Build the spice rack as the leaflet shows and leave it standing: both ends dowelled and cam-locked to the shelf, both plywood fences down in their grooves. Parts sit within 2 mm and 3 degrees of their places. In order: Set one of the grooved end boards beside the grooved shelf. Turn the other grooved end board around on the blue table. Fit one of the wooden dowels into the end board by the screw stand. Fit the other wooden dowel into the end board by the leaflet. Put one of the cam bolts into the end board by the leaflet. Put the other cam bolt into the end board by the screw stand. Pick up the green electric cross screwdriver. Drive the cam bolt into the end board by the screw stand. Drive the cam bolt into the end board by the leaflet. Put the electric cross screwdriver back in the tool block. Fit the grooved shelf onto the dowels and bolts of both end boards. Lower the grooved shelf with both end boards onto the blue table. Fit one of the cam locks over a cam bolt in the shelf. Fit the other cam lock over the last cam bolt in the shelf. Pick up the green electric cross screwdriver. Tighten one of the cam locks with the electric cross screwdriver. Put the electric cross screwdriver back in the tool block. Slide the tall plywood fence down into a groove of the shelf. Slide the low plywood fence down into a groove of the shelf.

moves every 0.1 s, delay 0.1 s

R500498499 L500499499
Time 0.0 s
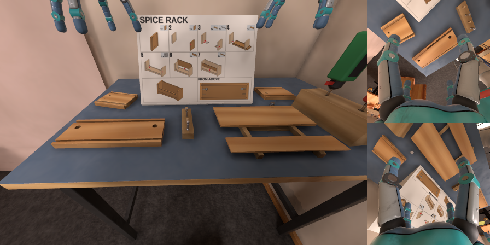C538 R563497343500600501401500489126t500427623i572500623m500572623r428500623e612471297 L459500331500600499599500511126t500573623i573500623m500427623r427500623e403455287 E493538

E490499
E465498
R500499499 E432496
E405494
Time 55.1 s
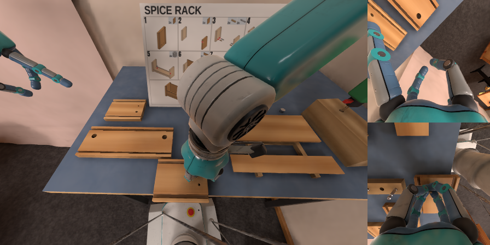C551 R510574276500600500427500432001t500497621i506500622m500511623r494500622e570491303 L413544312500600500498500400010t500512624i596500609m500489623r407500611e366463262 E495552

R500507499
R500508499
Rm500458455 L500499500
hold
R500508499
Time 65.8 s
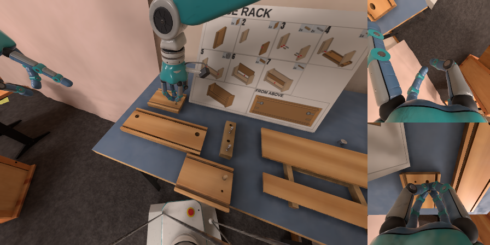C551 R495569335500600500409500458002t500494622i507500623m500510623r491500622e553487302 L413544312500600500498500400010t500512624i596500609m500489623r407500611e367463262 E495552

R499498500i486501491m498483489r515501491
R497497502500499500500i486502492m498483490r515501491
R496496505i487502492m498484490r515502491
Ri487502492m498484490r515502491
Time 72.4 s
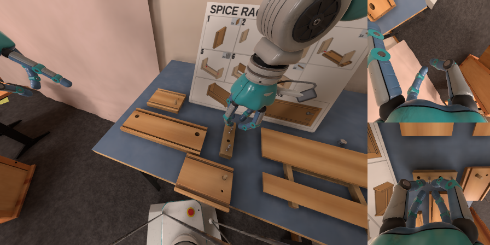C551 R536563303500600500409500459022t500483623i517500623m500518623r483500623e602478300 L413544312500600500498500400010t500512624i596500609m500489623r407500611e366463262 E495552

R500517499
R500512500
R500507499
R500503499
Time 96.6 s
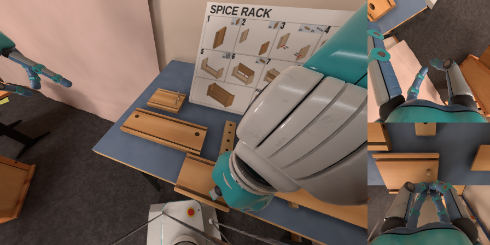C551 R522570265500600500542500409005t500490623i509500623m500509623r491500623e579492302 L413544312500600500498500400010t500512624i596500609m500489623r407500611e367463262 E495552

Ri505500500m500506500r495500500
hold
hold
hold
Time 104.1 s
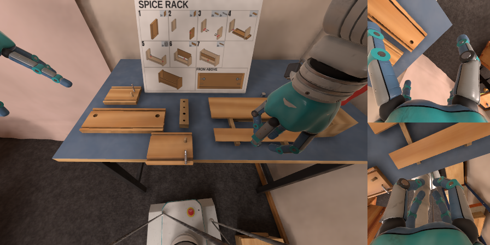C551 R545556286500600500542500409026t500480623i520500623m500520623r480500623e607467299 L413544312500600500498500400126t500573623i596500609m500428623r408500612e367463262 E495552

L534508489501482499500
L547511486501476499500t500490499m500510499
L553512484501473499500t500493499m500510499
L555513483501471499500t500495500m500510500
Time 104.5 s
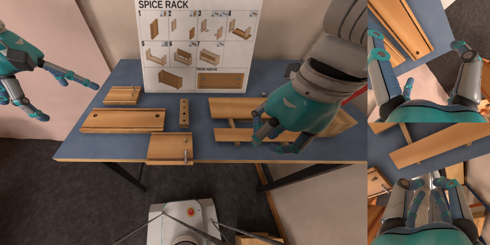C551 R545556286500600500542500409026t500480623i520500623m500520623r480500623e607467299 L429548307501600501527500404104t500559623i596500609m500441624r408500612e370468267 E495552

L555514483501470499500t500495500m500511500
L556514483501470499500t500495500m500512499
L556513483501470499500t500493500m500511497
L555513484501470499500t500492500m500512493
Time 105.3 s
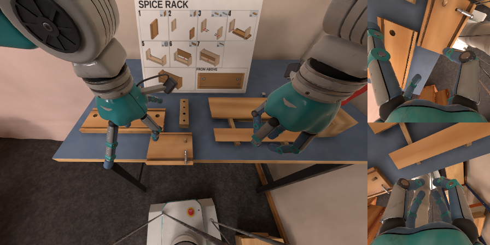C551 R545556286500600500542500409026t500480623i520500623m500520623r480500623e607467299 L478561292501600504592501461059t500542622i596500609m500470612r408500612e403494285 E495552

L551513485501472499500t500488490m500513500
L540509487501478499500t500489492m500511500
L527506491501486499500t500491496m500506500
L514503495500493500500t500494498m500504499
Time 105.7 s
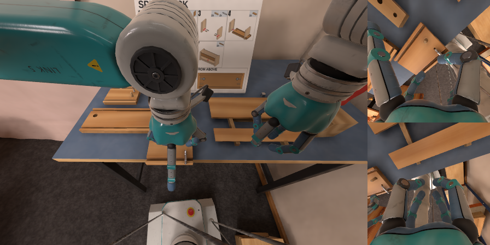C551 R545556286500600500542500409026t500480623i520500623m500520623r480500623e606467299 L498567286500600506600500496033t500529612i596500609m500482612r408500612e424506284 E495552

L506500498500497500500t500495500
Lt500495500
Lt500493500m500501500
hold
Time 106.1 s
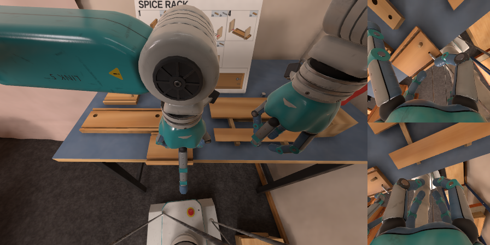C551 R545556286500600500542500409026t500480623i520500623m500520623r480500623e607467299 L501567285500600506600500501024t500522611i596500609m500484611r408500612e429508283 E495552

Lt500495500
L500499499t500499499m500503499
Lt500494496i497500503m500510494r498500498
Lt500498499i501500500m500503498r496500497
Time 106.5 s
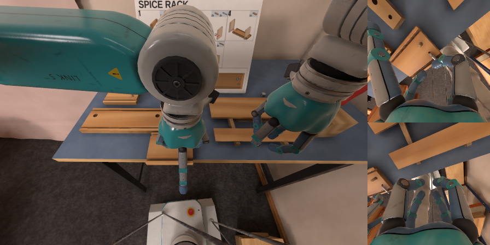C551 R545556286500600500542500409026t500480623i520500623m500520623r480500623e607467299 L501567285500600506600500501017t500517611i596500609m500486611r408500612e428508283 E495552

Lt500499501m500497501r495500495
L500500499
L501503499r497500497
L503506499499501500500r497500497
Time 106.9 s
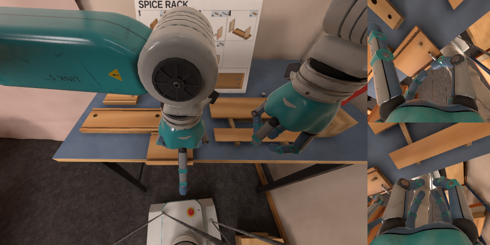C551 R545556286500600500542500409026t500480623i520500623m500520623r480500623e607467299 L501568285500600506600500501016t500515611i595500610m500486610r406500611e428508283 E495552

L504508498
L505510498499501500500
L504510498
L502509498
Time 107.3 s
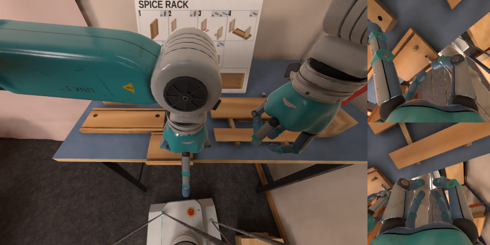C551 R545556286500600500542500409026t500480623i520500623m500520623r480500623e607467299 L502572285500600504600500499017t500515611i595500610m500485611r407500611e430509282 E495552

L501509499
L500508499
L500505499
L500503499
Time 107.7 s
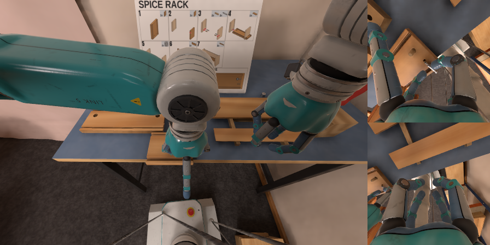C551 R545556286500600500542500409026t500480623i520500623m500520623r480500623e607467299 L503576284500600504600500499017t500515611i595500610m500485611r407500611e431511281 E495552

hold
L500500500
L500499500
hold
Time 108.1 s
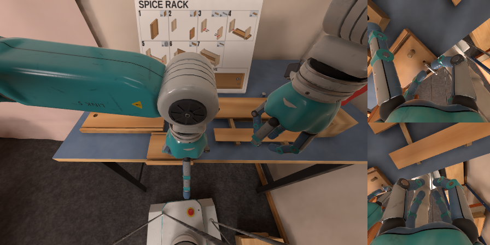C551 R545556286500600500542500409026t500480623i520500623m500520623r480500623e607467299 L503577284500600504600500499017t500515611i595500610m500485611r407500611e431511281 E495552

hold
hold
L500500499500501500500
L500501498
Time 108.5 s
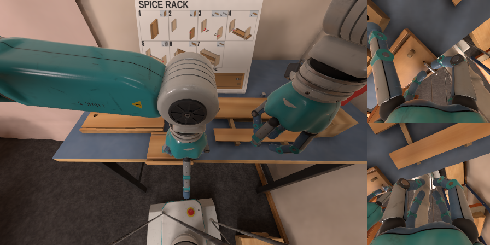C551 R545556286500600500542500409026t500480623i520500623m500520623r480500623e607467299 L503577284500600504600500499017t500515611i595500610m500485611r407500611e431511281 E495552

L500502498
L500502498
L500502499
hold
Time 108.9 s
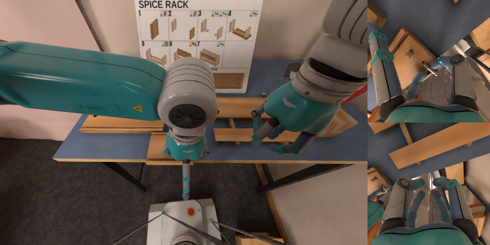C551 R545556286500600500542500409026t500480623i520500623m500520623r480500623e607467299 L503578284500600504600500499017t500515611i595500610m500485611r407500611e431512281 E495552

L500500499
L500500499
hold
L500500499
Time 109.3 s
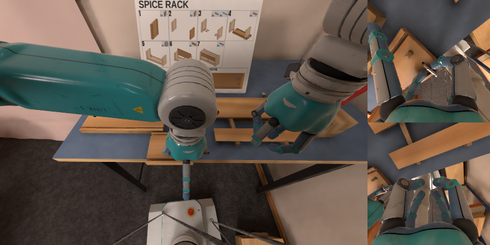C551 R545556286500600500542500409026t500480623i520500623m500520623r480500623e607467299 L503579284500600504600500499017t500515611i595500610m500485611r407500611e431512280 E495552

hold
Lm500500501
hold
Lt500501501
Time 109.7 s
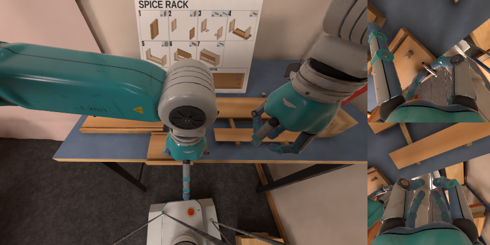C551 R545556286500600500542500409026t500480623i520500623m500520623r480500623e607467299 L503579284500600504600500499017t500515611i595500610m500485611r407500611e431512280 E495552

hold
hold
hold
Lt500501501
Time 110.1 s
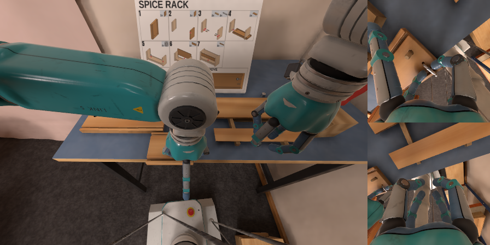C551 R545556286500600500542500409026t500480623i520500623m500520623r480500623e607467299 L503579284500600504600500499017t500515611i595500610m500485611r407500611e431512280 E495552

hold
Lm500500501
hold
Lt500501502
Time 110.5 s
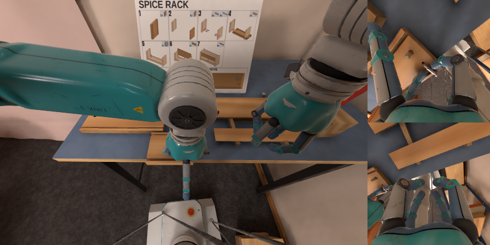C551 R545556286500600500542500409026t500480623i520500623m500520623r480500623e607467299 L503579284500600504600500499017t500515611i595500610m500485611r407500611e431512280 E495552

hold
hold
Lt500496500m500505500r497500497
L500500499t500495500
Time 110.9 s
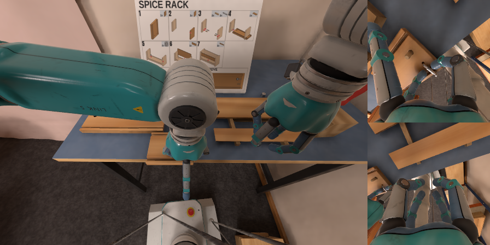C551 R545556286500600500542500409026t500480623i520500623m500520623r480500623e607467299 L503579284500600504600500499016t500515611i595500610m500485611r407500611e431512280 E495552

Lm500505500
Lt500495500m500505500
Lt500496500m500505500
Lt500496500m500505500
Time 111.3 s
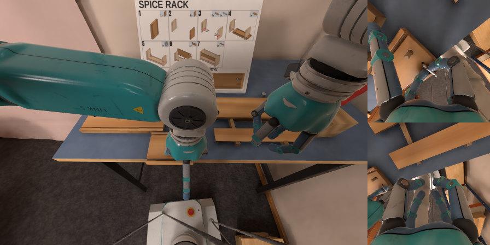C551 R545556286500600500542500409026t500480623i520500623m500520623r480500623e607467299 L503579284500600504600500499004t500509611i595500610m500491611r407500611e431512280 E495552

Lt500500499m500501499r497500497
Lt500498498i499500500m500504497r498500499
L500500500t500498497i497500503m500504496r501500501
Lt500497498i495500504m500505497r503500503
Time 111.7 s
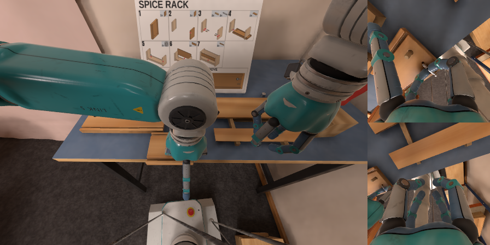C551 R545556286500600500542500409026t500480623i520500623m500520623r480500623e607467299 L503579284500600504600500499002t500508610i594500611m500493610r407500611e431512280 E495552

Li496500503m500504498r505500504
Lt500499500m500502499r503500502
Li498500501
L500500500
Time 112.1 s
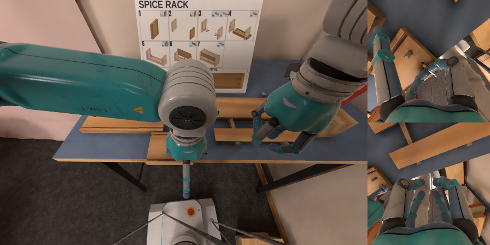C551 R545556286500600500542500409026t500480623i520500623m500520623r480500623e607467299 L503579284500600504600500499002t500508610i589500615m500493610r411500615e431512280 E495552

Lt500498499i498500501r502500501
hold
hold
L500498499i498500501m500503498r502500502
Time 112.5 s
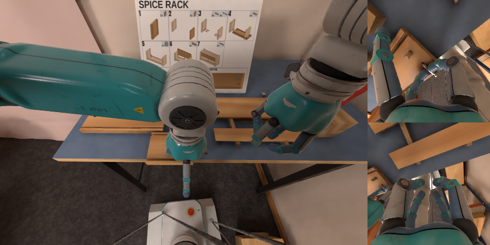C551 R545556286500600500542500409026t500480623i520500623m500520623r480500623e607467299 L503579284500600504600500498002t500507610i587500616m500492610r413500615e431512280 E495552

L500497499t500498499i497500502m500504498r503500502
L500496500i497500502r504500502
L500496500i499500501m500502499r500500499
L500497499r499500499
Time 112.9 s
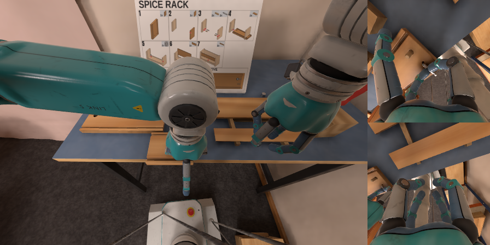C551 R545556286500600500542500409026t500480623i520500623m500520623r480500623e607467299 L503578284500600504600500499001t500507610i584500617m500493611r416500618e431512281 E495552

Li501500499
Li501500499
hold
hold
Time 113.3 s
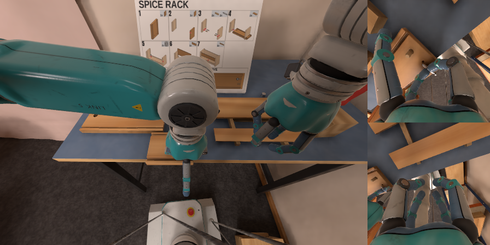C551 R545556286500600500542500409026t500480623i520500623m500520623r480500623e607467299 L503578284500600504600500499002t500507610i585500617m500492611r414500616e431511281 E495552

R496488511500509500500t500495501i505500500m500505500r495500500 L497497500m500504498
R493478524500518500500 L494496501i499500501r501500501
R490470533500525500500t500496500 L491494503r502500501
R489467536500528500500 L489492505i498500501m500504497
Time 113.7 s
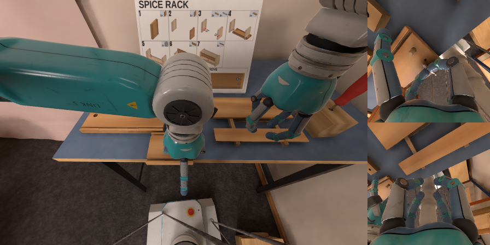C551 R543550293500600500525500403033t500476624i523500623m500523623r477500623e607464299 L501577284500600504600500499001t500507611i585500617m500493611r415500617e430511281 E495552

R489465538500530500500 L487488508i498500501r502500501
R489465539500530500500 L486484510
R488465540500530500500 L490480510498498498500
R489466538500529500500 L497477509496496495500
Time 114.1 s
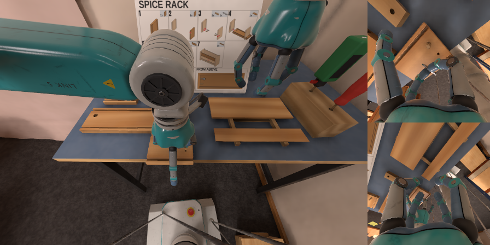C551 R538535310500600500479500402035t500476623i524500623m500525623r475500623e605456300 L496572288500600504600500499001t500507611i583500618m500493611r417500618e424508283 E495552

R492472530500523500500 L507474507491489489500
R495480521501517500500 L516472504486483482500
R497490510501509500500 L520472504484480479500
L521472505483480478500
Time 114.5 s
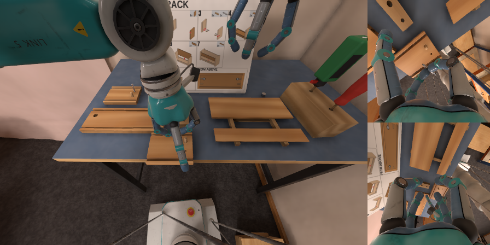C551 R535524322500600500449500414035t500476623i524500623m500525623r475500623e602451301 L500560291521597490596481520001t500507611i583500618m500493611r417500618e419507283 E495552

R500498500 L517476508484479478500
L513480512485478479500i499500501r501500501
L508483516486478479500t500497498i498500501m500505497
L504486518486478480500m500504497
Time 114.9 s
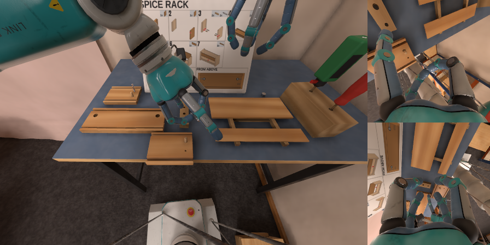C551 R535524323500600500449500414035t500476623i524500623m500525623r475500623e601451301 L508550296556581480574462556001t500507611i583500618m500493611r417500618e414513277 E495552

L502489519486477480500
L501489519486477479500
L502489518485478479500i501500500m500505497e500525471
L503490516485479479500t500498499m500504497
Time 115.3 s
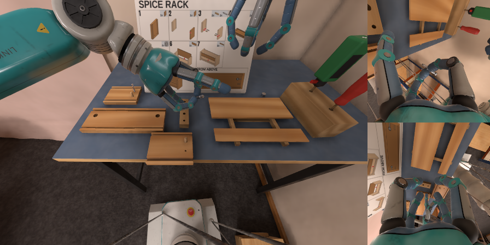C551 R535524323500600500449500414035t500476623i524500623m500525623r475500623e601451301 L510545305583555489537461584001t500507611i581500619m500493611r418500619e409521267 E495552

L503491515484480478500
L503491514484481478500
R500499499 L503491514484481478500
L504491513484481478500
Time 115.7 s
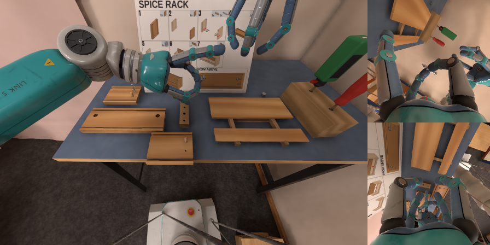C551 R535524323500600500449500414035t500476623i524500623m500525623r475500623e601451301 L512540312597525506499479598001t500507611i582500619m500493611r418500619e413531255 E495552

L503492509487485483500
L502494506492490489500
L502496503496494494500
L501498501498497497500
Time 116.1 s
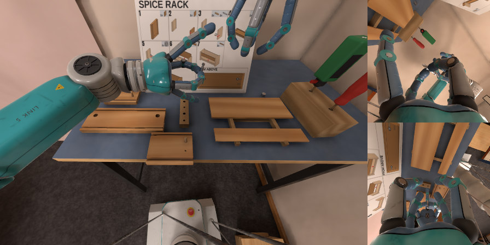C551 R535524322500600500449500414035t500476623i524500623m500525623r475500623e601451301 L513537317597506523477499597001t500507611i582500619m500493611r418500619e419537246 E495552

hold
hold
hold
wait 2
Lr505500502
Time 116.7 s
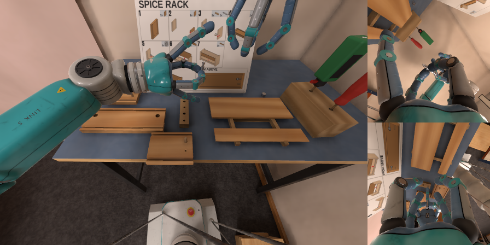C551 R535524322500600500449500414035t500476623i524500623m500525623r475500623e601451301 L513537317597504525475500597001t500507611i582500619m500493611r418500619e420538244 E495552

Lr504500502
Lr504500502
Lr504500502
hold
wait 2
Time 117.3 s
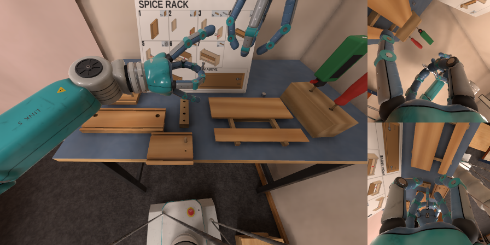C551 R535524322500600500449500414035t500476623i524500623m500525623r475500623e601451301 L513537317597504525475500597001t500507611i582500619m500493611r424500622e420538244 E495552

hold
hold
R484501495e484499506
R467503491499500499500
R462504489
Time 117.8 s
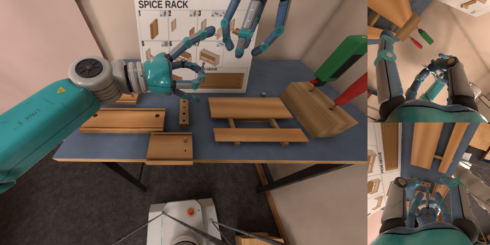C551 R530525321500600500449500414035t500476623i524500623m500525623r475500623e599450302 L513537317597505525475500597001t500507611i582500619m500493611r424500622e420538245 E495552

R465503490
R479502493
R492500497
R498499499
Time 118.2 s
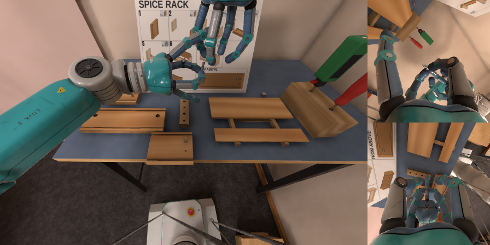C551 R518527318501600499449500414035t500476623i524500623m500525623r475500623e586453306 L513537317597504525475500597001t500507611i582500619m500493611r424500622e420538244 E495552

hold
hold
hold
hold
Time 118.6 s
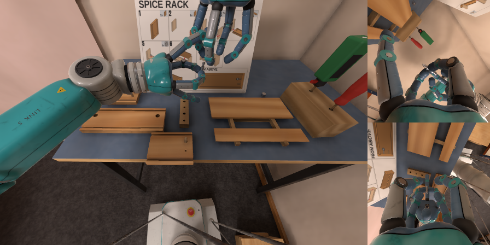C551 R518527318501600499449500414035t500476623i524500623m500525623r475500623e586453306 L513537317597504525475500597001t500507611i582500619m500493611r424500622e420538244 E495552

R498499499500499501500
R496499499500499502500
R494498499499500503500
R492498499499500504500
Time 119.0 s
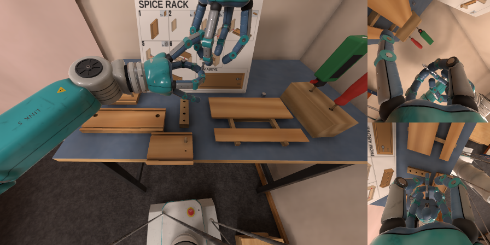C551 R516527318499600499450499414035t500476623i524500623m500525623r475500623e586453306 L513537317597504525475500597001t500507611i582500619m500493611r424500622e420538244 E495552

R492499499499500504500
R493499499500500504500
R494499498500500503500
R496499498499500502500
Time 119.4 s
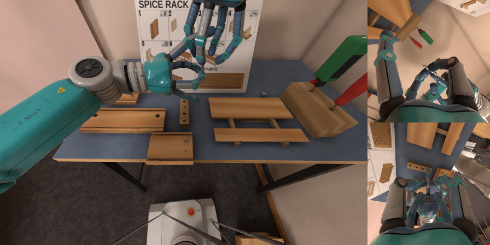C551 R513527318493600498450495414035t500476623i524500623m500525623r475500623e586455306 L513537317597504525475500597001t500507611i582500619m500493611r424500622e420538244 E495552

hold
R499499500500500501500
hold
R500498499
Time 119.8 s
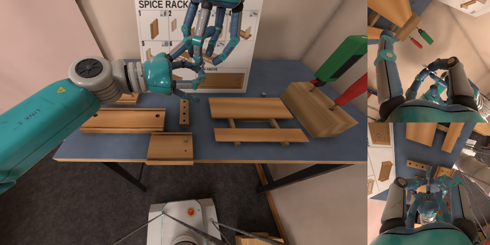C551 R512527318491600497450493414035t500476623i524500623m500525623r475500623e586455306 L513537317597504525475500597001t500507611i582500619m500493611r424500622e420538244 E495552

hold
hold
hold
R500501499t500505500i494500500m500495500r506500500
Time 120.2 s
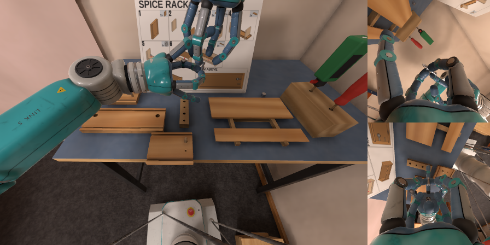C551 R512527318491600497450493414035t500476623i524500623m500525623r475500623e586455306 L513537317597504525475500597001t500507611i582500619m500493611r424500622e420538244 E495552

R500503499
R500504499t500505500m500494500
R500505499t500502500i497500499m500496499r504500499
R500506499t500505498i492500497m500491497r509500497
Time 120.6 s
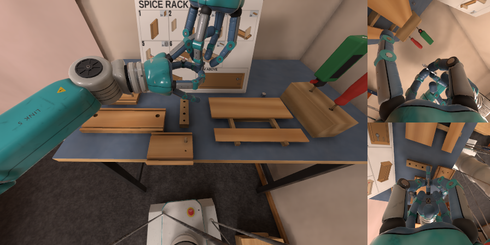C551 R512528318491600497450493414026t500481623i519500623m500520623r481500624e586456306 L513537317597504525475500597001t500507611i582500619m500493611r424500622e420538244 E495552

R500505499500501500500t500502500i496500499m500497499r504500499
R500504499t500505498i492500497m500493497r508500497
R500502499t500499501i503500501m500503501r497500501
R500500499
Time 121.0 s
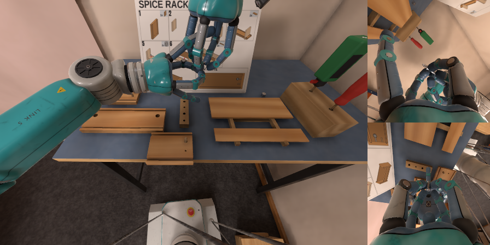C551 R512531318491600497449493414016t500485622i513500621m500514621r487500621e585458307 L513537317597504525475500597001t500507611i582500619m500493611r424500622e420538244 E495552

Ri505500502m500504502
hold
R500499499
Rt500504500i497500500m500497500r503500500
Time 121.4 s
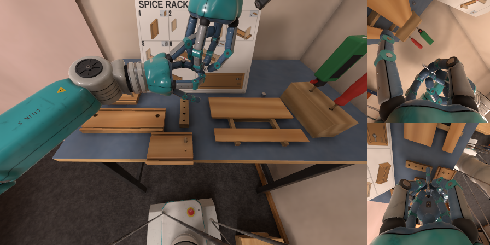C551 R512531318491600497449493414021t500483623i517500623m500517623r483500623e585458307 L513537317597504525475500597001t500507611i582500619m500493611r424500622e420538244 E495552

Rt500505500i495500500m500495500r504500500
hold
Rt500505500i495500500m500495500r504500500
Rt500505500i495500500m500495500r504500500
